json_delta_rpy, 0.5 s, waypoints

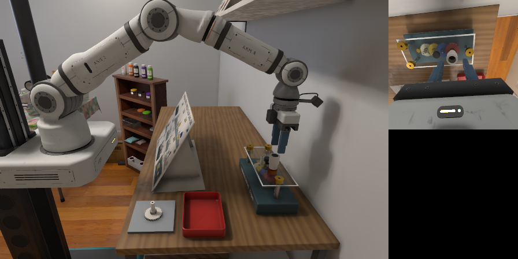R 744 -83 1004, -1 0 -100, 0 -100 0, 44. Base. Camera 459 -706 1324, 4 92 -39, 100 -4 1

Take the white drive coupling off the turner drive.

{"arm": {"position": {"x": -2.9, "y": 2.5, "z": -48.6}, "rotation": {"roll": 0.0, "pitch": -0.1, "yaw": -1.0}}, "base": {"forward": 0.2, "left": -0.1, "turn_left": 0.0}}
